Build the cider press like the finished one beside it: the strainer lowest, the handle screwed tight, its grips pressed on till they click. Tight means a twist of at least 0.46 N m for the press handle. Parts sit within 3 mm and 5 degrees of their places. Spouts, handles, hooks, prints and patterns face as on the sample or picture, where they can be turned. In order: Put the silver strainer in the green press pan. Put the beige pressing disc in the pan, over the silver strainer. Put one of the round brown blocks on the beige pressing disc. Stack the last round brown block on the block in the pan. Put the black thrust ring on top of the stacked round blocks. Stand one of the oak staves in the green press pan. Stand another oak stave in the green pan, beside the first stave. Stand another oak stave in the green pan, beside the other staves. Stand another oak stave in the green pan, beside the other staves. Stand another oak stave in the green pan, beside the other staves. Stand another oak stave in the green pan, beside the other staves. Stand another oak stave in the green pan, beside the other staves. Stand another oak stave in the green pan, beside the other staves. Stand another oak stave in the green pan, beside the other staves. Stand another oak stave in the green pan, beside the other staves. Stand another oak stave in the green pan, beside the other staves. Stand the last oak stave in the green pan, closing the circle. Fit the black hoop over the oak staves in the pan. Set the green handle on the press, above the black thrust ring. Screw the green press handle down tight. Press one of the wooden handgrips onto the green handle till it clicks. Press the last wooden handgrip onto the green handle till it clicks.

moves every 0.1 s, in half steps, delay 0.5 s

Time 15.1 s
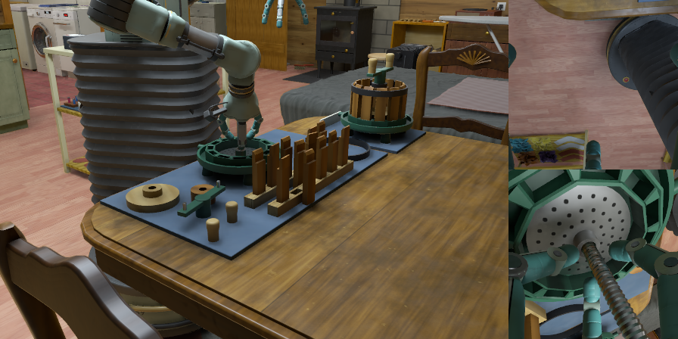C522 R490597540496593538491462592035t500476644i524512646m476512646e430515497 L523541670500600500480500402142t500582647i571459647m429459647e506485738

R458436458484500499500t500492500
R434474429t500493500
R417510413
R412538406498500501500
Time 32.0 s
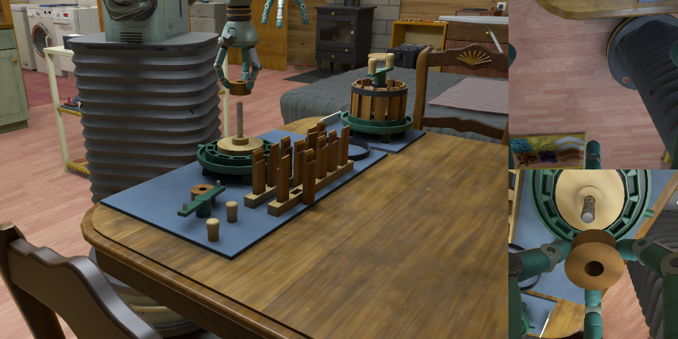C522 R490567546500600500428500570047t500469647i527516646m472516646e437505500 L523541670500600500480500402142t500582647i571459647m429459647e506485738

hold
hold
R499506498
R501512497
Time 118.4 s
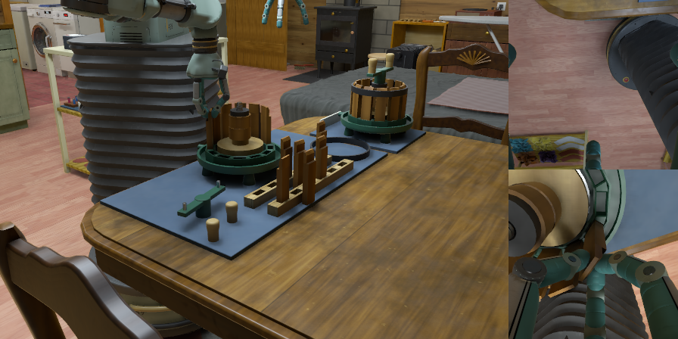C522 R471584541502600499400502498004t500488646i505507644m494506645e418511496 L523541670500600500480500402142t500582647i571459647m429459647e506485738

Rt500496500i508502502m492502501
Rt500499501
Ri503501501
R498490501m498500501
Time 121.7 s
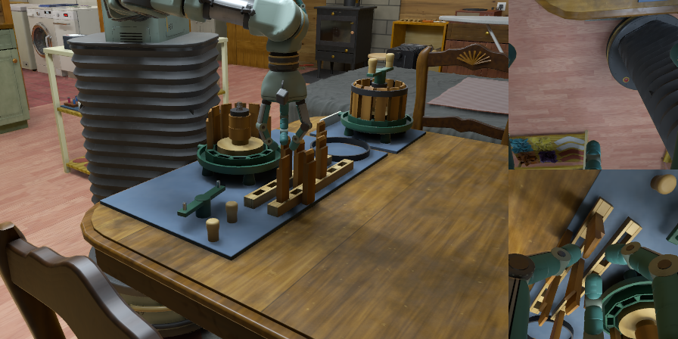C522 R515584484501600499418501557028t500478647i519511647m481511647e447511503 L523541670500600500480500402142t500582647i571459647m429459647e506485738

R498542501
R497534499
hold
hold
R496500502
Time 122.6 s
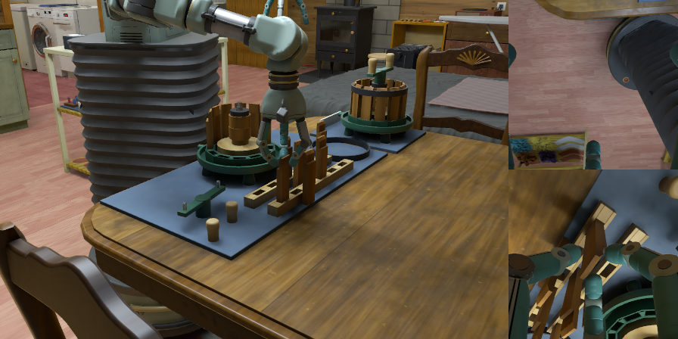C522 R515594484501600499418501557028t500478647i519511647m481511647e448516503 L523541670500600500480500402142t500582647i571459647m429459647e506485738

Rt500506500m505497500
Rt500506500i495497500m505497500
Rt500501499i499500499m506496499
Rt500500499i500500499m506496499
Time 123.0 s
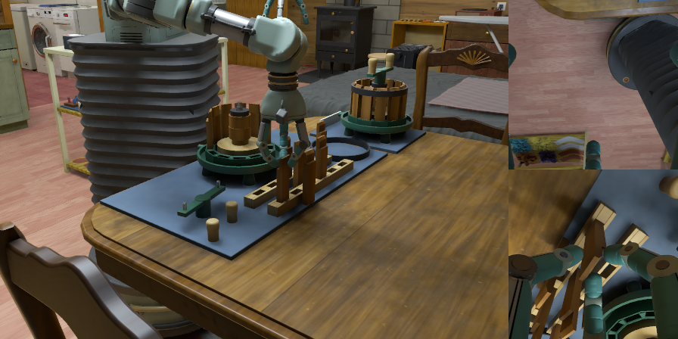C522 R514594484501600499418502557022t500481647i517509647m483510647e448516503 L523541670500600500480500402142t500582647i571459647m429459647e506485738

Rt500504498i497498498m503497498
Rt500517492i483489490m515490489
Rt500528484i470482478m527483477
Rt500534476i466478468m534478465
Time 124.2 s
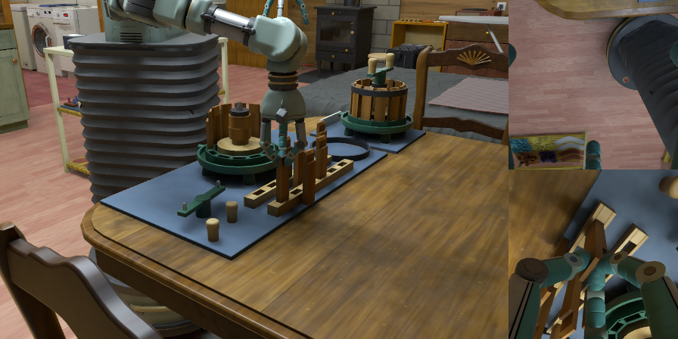C522 R514593484501600499418502557002t500489646i505507644m495506645e448516503 L523541670500600500480500402142t500582647i571459647m429459647e506485738

R439468564500456500500
R438472566500454500500
R439472568500454500500
R439472568501452502500
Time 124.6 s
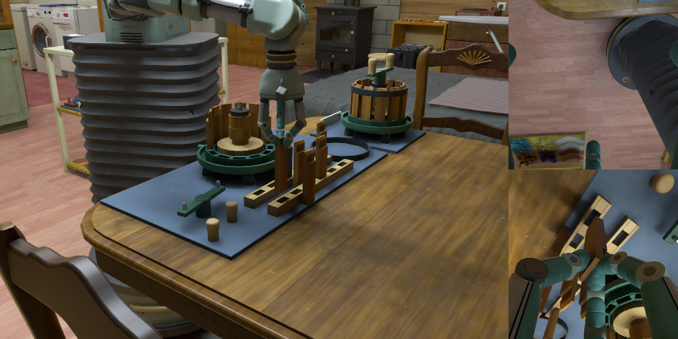C522 R512581487502600499414502550002t500489646i505507644m495506645e442508501 L523541670500600500480500402142t500582647i571459647m429459647e506485738

R438472566501452502500
R438472566501452502500
R438472566500454500500
R438476566500454500500
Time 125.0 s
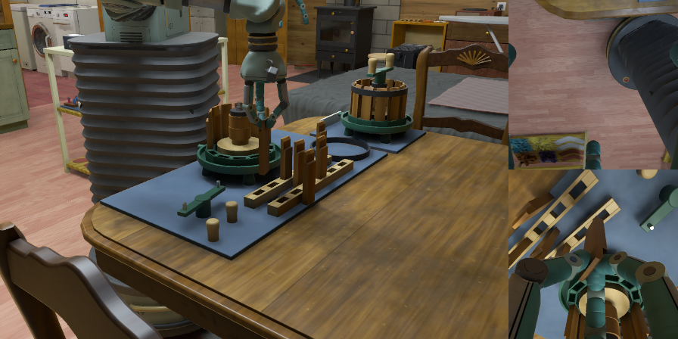C522 R503576496502600499405502530002t500489646i505507644m495506645e432506499 L523541670500600500480500402142t500582647i571459647m429459647e506485738

R438480566500454500500
R436484567503454501500
R439488568503454501500
R440498565501456502500
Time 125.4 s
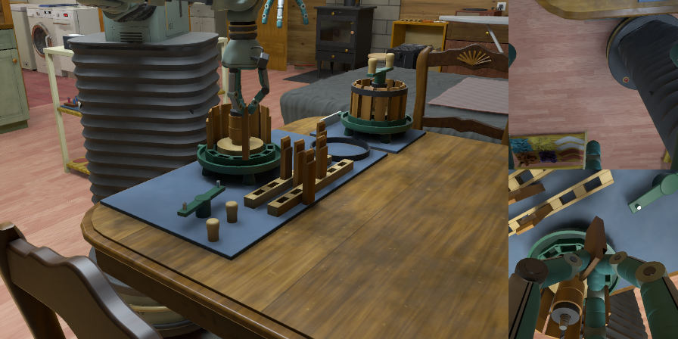C522 R493572507502600500400502502002t500489646i505507644m495506645e423506497 L523541670500600500480500402142t500582647i571459647m429459647e506485738

R444508559500460500500
R460528543500472500500
R478542524502484499500
R491536509
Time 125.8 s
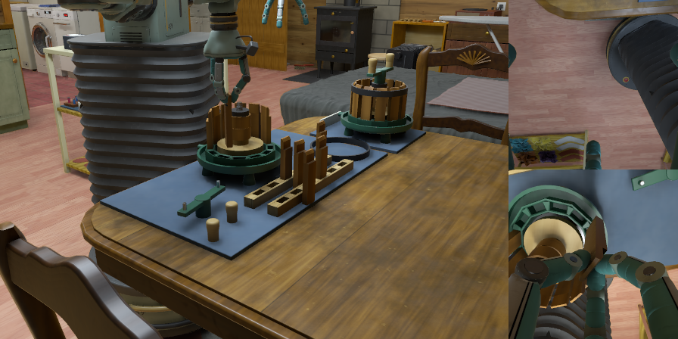C522 R483568519502600500403502474002t500489646i505507644m495506645e415508496 L523541670500600500480500402142t500582647i571459647m429459647e506485738

hold
hold
hold
hold
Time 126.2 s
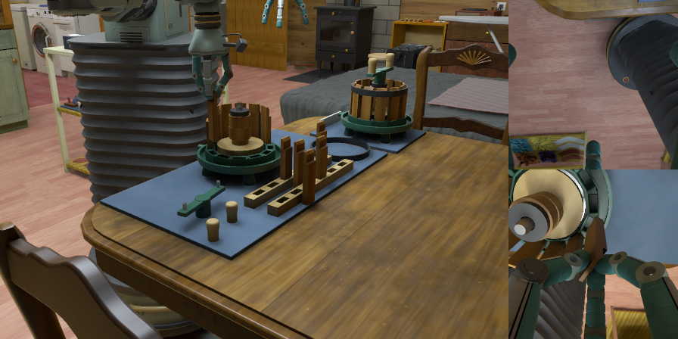C522 R473571529502600500413502451002t500489646i505507644m495506645e410512496 L523541670500600500480500402142t500582647i571459647m429459647e506485738

R501504506500496500500
R501510513500494500500
R501516513
R502522508500496500500
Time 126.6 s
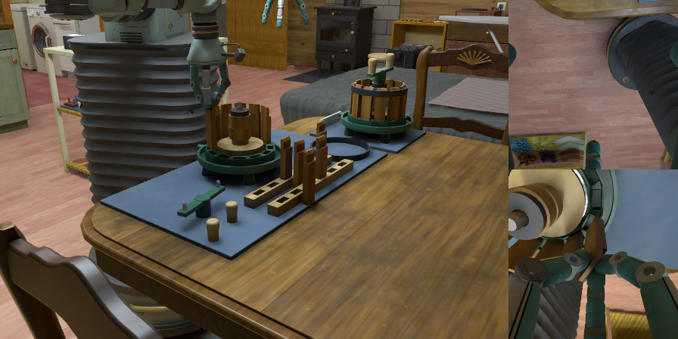C522 R473574530502600501413502450002t500489646i505507644m495506645e410512496 L523541670500600500480500402142t500582647i571459647m429459647e506485738

R500528504
R498534501
R498534501
R497530499
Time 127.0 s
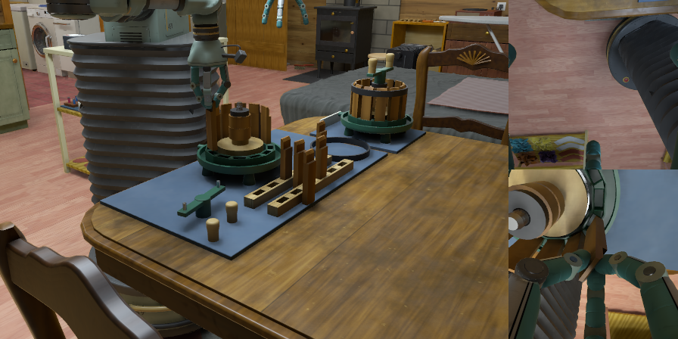C522 R473576531502600501415502448002t500489646i505507644m495506645e411512496 L523541670500600500480500402142t500582647i571459647m429459647e506485738

R498518501
hold
hold
hold
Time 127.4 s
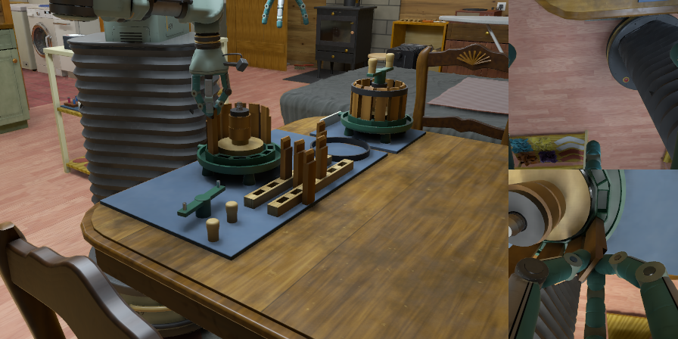C522 R473582532501600501415502447002t500489646i505507644m495506645e412513496 L523541670500600500480500402142t500582647i571459647m429459647e506485738

hold
Rt500524484i476483479m526482477
Rt500509496i491494494m510493494
Rt500499500i501500500m499500500
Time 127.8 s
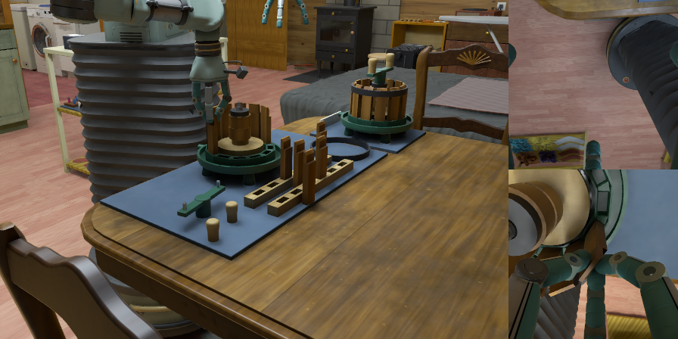C522 R473584532502600501415502447002t500489646i505507644m495506645e413514496 L523541670500600500480500402142t500582647i571459647m429459647e506485738

Rt500498500i502501500m498501500
Rt500497500i502501500m497501500
Rt500497499i503502499m497502499
Rt500493499i507502501m492503500
Ri509502502m492502501
Rt500496500m493501501
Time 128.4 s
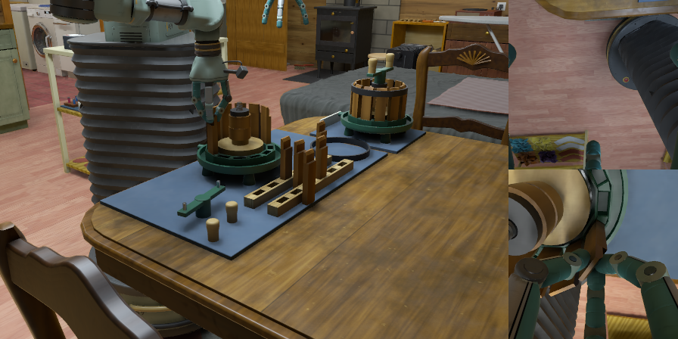C522 R473584532502600501415502447006t500487647i506508645m493507646e413514496 L523541670500600500480500402142t500582647i571459647m429459647e506485738

Ri505501502m496500501
R497496499i503500501
R497484499
R500464500
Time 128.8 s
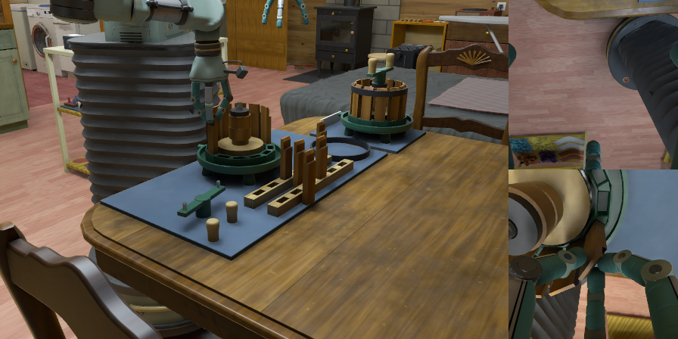C522 R473584532502600501415502447013t500483646i509509644m490509645e413514496 L523541670500600500480500402142t500582647i571459647m429459647e506485738

R503436501500502500500
R508416503500504500500t500499500i502501500m498501500
R530422508500516500500
R555442514500530500500
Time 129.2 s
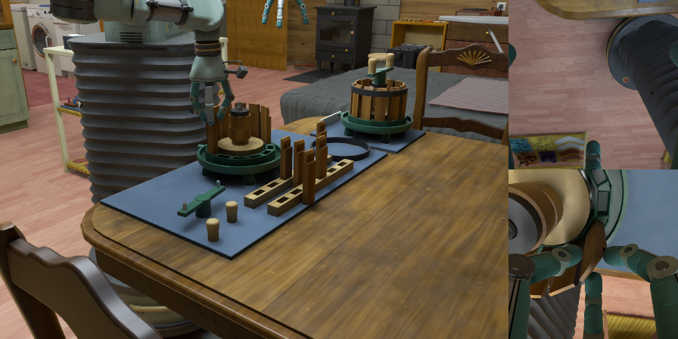C522 R473584532502600501415502447024t500479646i516510647m483510646e413514496 L523541670500600500480500402142t500582647i571459647m429459647e506485738

R577468519501540502500
R590484522501544502500
R592492523500546500500
R593496525500546500500
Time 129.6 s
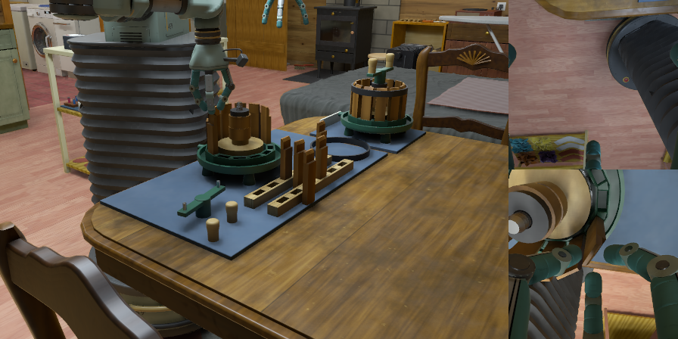C522 R474574532502600501414502449025t500479646i518510647m483510646e413511496 L523541670500600500480500402142t500582647i571459647m429459647e506485738

R592500523499546498500
R592504521499546498500
R592510521499546498500
R590516522500546500500
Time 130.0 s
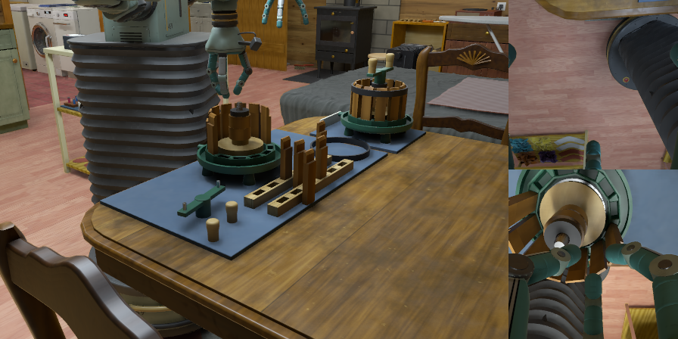C522 R487568535501600501405501469027t500478646i519511647m481511646e429505498 L524541670500600500480500402142t500582647i571459647m429459647e506485738

R589524520500546500500
R586530519499546498500
R586534519499546498500e580516544
R584536520499546498500
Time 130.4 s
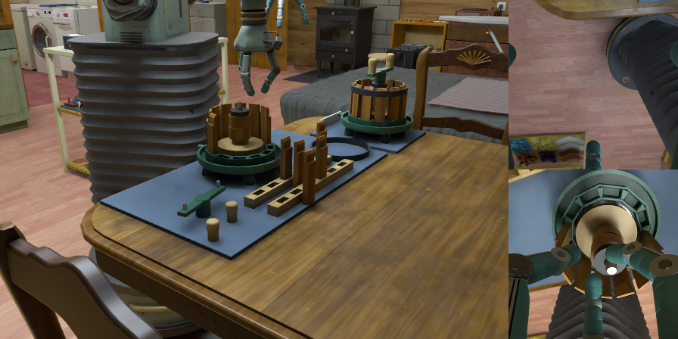C522 R504568539501600500400501496028t500478646i519511647m481511646e445503503 L523541670500600500480500402142t500582647i571459647m429459647e506485738

R584536520499546498500
R584538520499546498500
R579540518499542498500
R567540515499536498500
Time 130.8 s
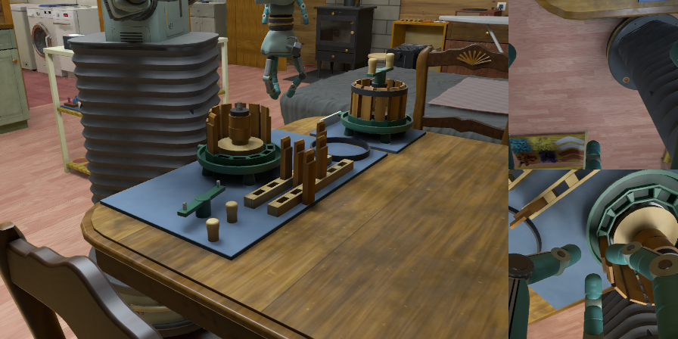C522 R519573542501600500403501524028t500478646i519511647m481511646e459505510 L524541670500600500480500402142t500582647i571459647m429459647e506485738

R542528509499524498500
R520514504
hold
hold
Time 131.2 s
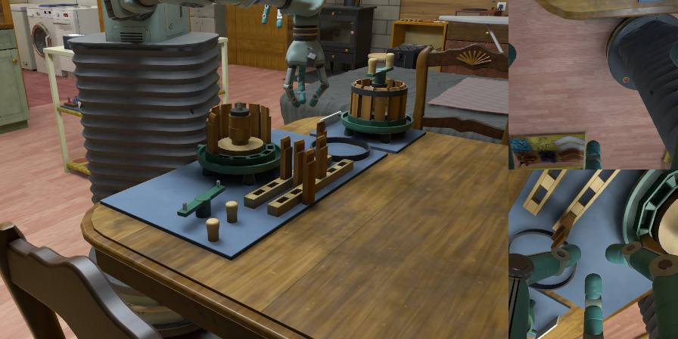C522 R534580546501600499413501549028t500478646i519511647m481511646e472509519 L523541670500600500480500402142t500582647i571459647m429459647e506485738

hold
hold
R497506499
R497516499
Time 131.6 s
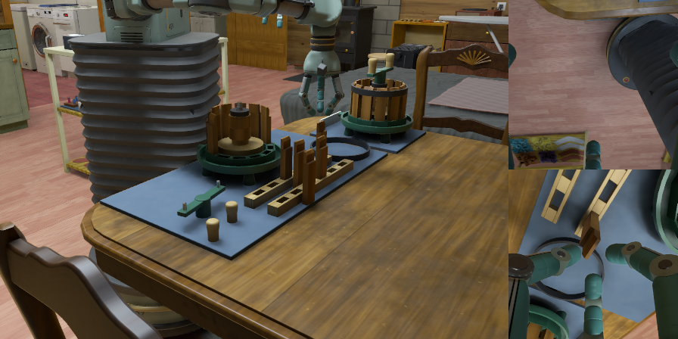C522 R542584548501600498420502560028t500478646i519511647m481511646e476512523 L524541670500600500480500402142t500582647i571459647m429459647e506485738

R497532499
R497544499
R497544499502502499500
R497534499
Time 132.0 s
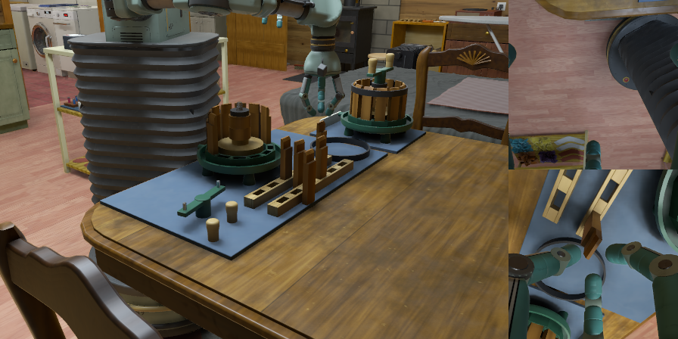C522 R542585548501600498420502561028t500478646i519511647m481511646e476512523 L523541670500600500480500402142t500582647i571459647m429459647e506485738

R497518499
R497506499500500500500
hold
Rt500504500i496498500m503498500
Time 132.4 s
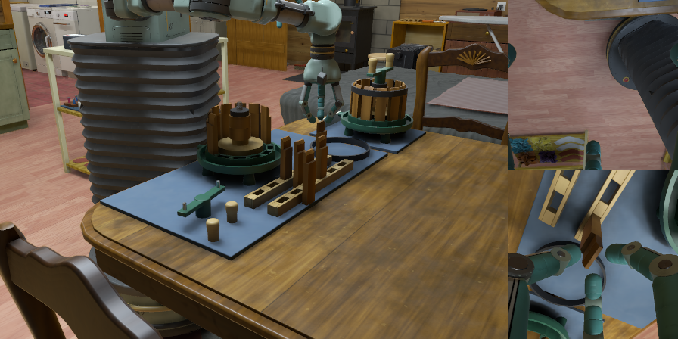C522 R542590548501600498420502561028t500478646i519511647m481511646e477515523 L523541670500600500480500402142t500582647i571459647m429459647e506485738

Rm504498500
Rt500504500i496497500m504498500
Rt500504500i495497500m504498500
Rt500504500i495497500m504497500
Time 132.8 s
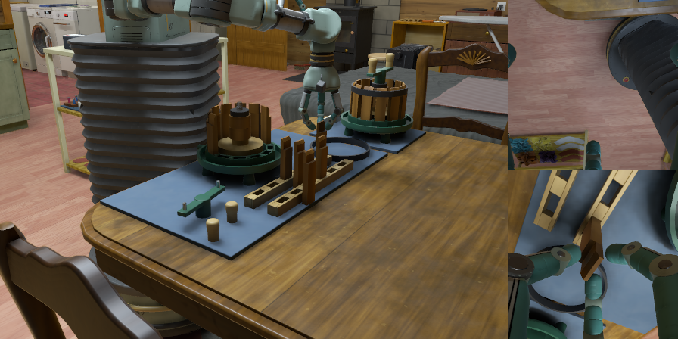C522 R542594548501600499421502561028t500478646i519511647m481511646e477518523 L523541670500600500480500402142t500582647i571459647m429459647e506485738

Rt500504500i495497500m504497500
Rt500504500i495497500m504497500
Rt500499500i499499500m505497500
Rt500499500m505497500
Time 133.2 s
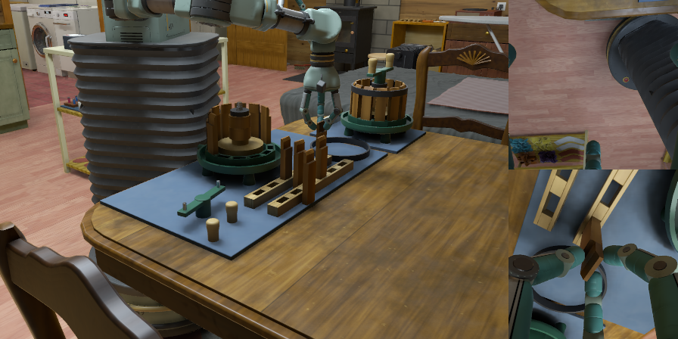C522 R542594548501600499421502561018t500483646i515508647m485509647e477518523 L523541670500600500480500402142t500582647i571459647m429459647e506485738

Rm506496499
Rm506496499
Rt500507497i491495495m508495495
Rt500519490i477487484m522487483
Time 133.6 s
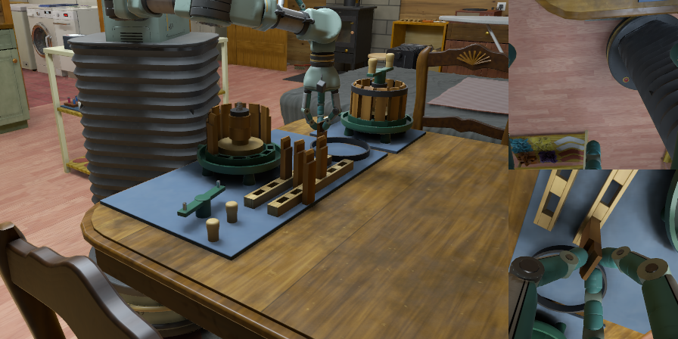C522 R542594548501600499421502561011t500485647i511507648m489507647e477518523 L523541670500600500480500402142t500582647i571459647m429459647e506485738

Rt500529481i467481470m532481468
R497496499t500531479i467480467m533479465
R497482499
R496462497i468481468
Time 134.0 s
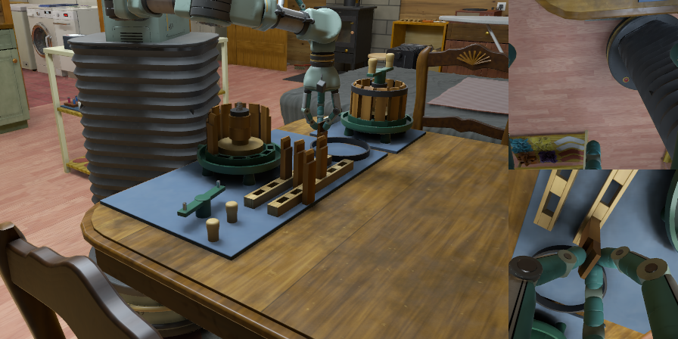C522 R542594548501600499421502561008t500484647i510506647m494505647e477518523 L523541670500600500480500402142t500582647i571459647m429459647e506485738

R493436494500504500500
R487420491500510500500
R472424482500520500500
R456440472500532500500
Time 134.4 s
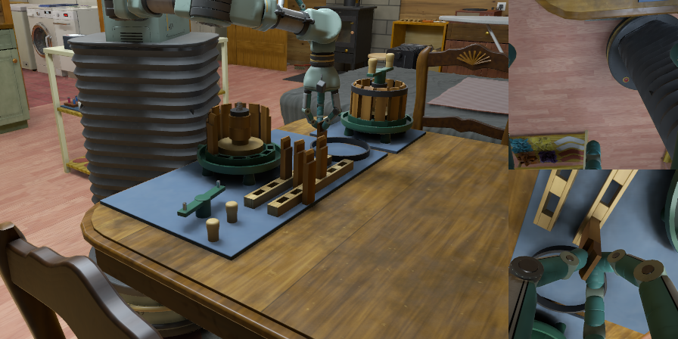C522 R542593548501600499421502561002t500486646i506504644m496504645e477518523 L523541670500600500480500402142t500582647i571459647m429459647e506485738

R444456464500542500500
R438464461500546500500
R435466460500548500500
R435468460500548500500
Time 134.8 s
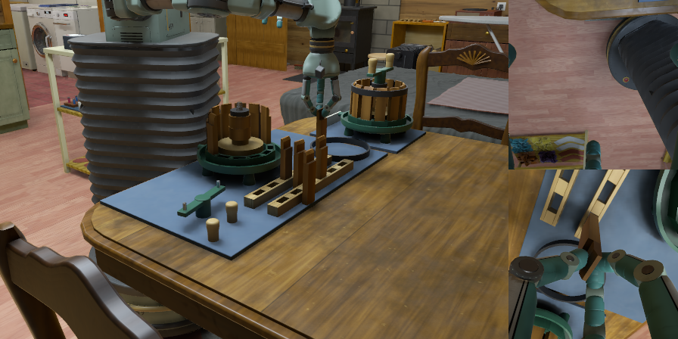C522 R540582547501600499424502565002t500487645i506504644m496504645e475511521 L523541670500600500480500402142t500582647i571459647m429459647e506485738

R435468460500548500500
R436470462501546502500
R434472462501546502500
R433476465501548502500
